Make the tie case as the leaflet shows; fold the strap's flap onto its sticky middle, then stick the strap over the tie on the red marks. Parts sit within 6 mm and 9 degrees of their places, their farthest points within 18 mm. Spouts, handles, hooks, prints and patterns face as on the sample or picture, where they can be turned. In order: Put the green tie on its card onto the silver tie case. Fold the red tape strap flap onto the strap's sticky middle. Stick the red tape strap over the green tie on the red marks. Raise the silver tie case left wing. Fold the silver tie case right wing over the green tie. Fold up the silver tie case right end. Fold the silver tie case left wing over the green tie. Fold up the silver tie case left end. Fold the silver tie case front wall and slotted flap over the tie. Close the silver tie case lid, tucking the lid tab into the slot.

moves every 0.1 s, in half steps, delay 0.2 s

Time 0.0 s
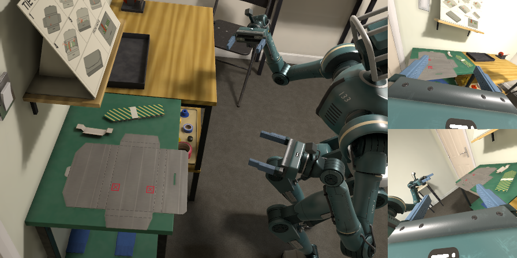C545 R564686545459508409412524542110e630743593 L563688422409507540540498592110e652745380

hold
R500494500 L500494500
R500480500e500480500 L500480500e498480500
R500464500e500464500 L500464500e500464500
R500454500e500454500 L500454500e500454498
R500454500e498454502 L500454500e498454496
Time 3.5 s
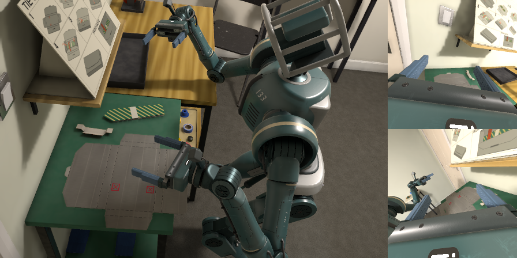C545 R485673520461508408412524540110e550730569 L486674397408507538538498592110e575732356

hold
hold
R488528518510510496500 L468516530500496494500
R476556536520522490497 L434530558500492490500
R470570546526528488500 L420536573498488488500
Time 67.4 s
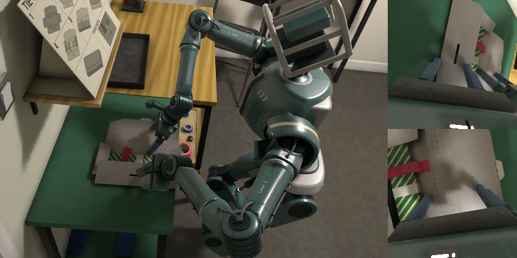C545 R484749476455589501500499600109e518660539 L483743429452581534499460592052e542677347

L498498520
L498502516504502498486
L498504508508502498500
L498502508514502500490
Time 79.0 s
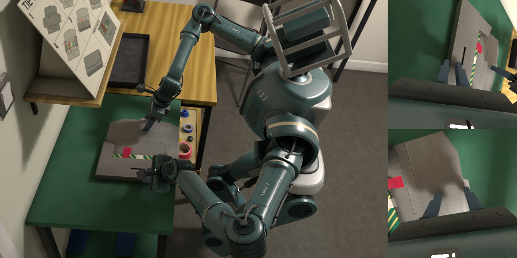C545 R478748495464593503500496600054e523663557 L483742430451577542501453588016e546679345

R498510494490500488500
R496506498490500488503
R498488504496500484500
R500472512502498478513
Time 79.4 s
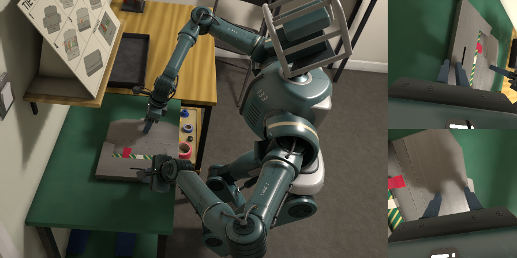C545 R478749493474596499499501600055e522665556 L483742430451577542501453588016e546679345

R506474530504496480500
R510488548504494484516
R514498562504494486500e518492536
R516500566506494488519
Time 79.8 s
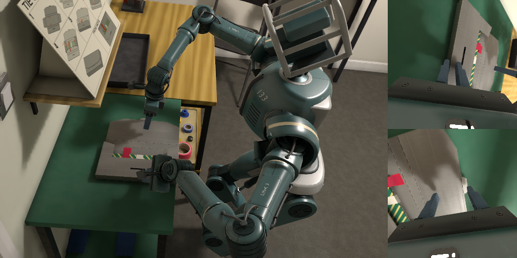C545 R479744500487599500497499600077e524664560 L483742430451577542501453588016e546679345

R517502568506492488500
R516504566504492488518
R514506564504494490500
R514508556504496490500
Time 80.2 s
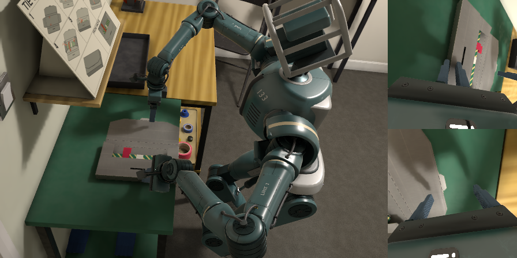C545 R483744514495600503491496600105e528664568 L483742430451577542501453588016e546679345

R508522536
R502534516502498496500
R498530504
R498520498
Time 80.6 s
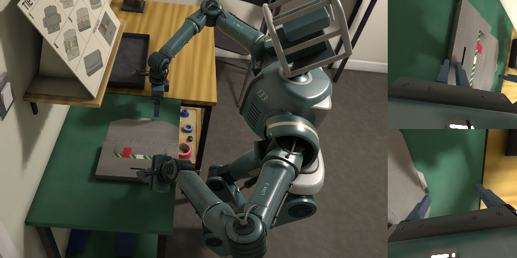C545 R486747522500600505489495599109e531665573 L483742430451577542501453588016e546679345

R496512498
hold
hold
hold
hold
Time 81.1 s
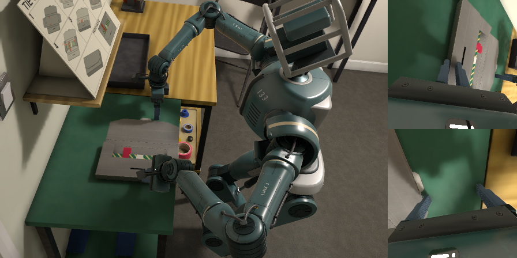C545 R486750522500600505488495599109e530667572 L483742430451577542501453588016e546679345

R496504494
R494502490502498500500
R494502484
R496502486500500502500
R496500492498500516500
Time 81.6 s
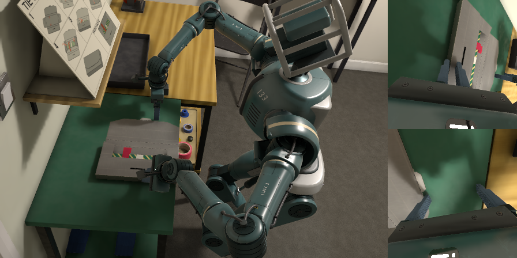C545 R485750520500600505487495599109e529667571 L483742430451577542501453588016e546679345

R496498494496500530500
R496498496496498536500
R498498496494498538500e524486526
R500498496494500538500
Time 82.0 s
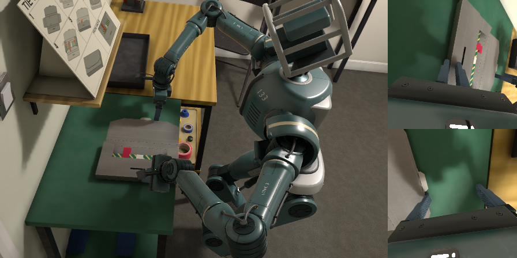C545 R485749520482598504488494599109e533665575 L483742430451577542501453588016e546679345

R502496494494502536500
R506486492494510530500
R510474490496514522500
R508462486498510510500
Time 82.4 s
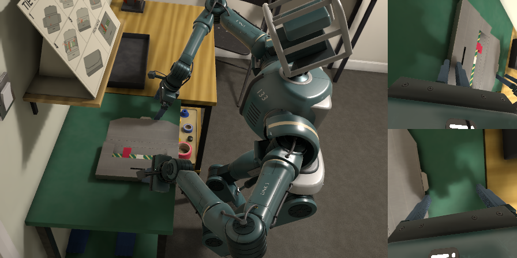C545 R486748520457590503493494600109e537664580 L483742430451577542501453588016e546678345

R504454482
R502450478
R502450474e502468488
R502450468e498466482
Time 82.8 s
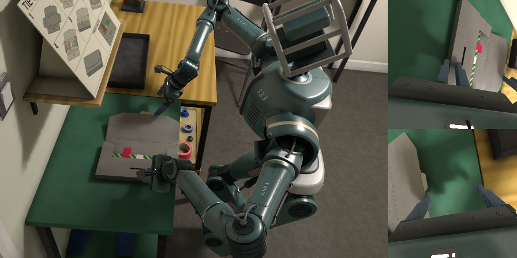C545 R487738517453588505499494600109e538661579 L483742430451577542501453588016e546678345

R502450462e494468476
R502452454
R504460452
R502494484
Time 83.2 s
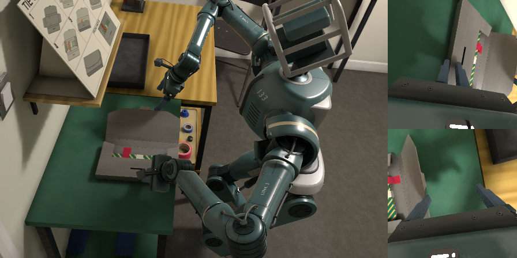C545 R487727511453588505500494600109e537654575 L483742430451577542501453588016e546679345

R500532522
R500554538
R500550536
R498518546496498500500e534510540
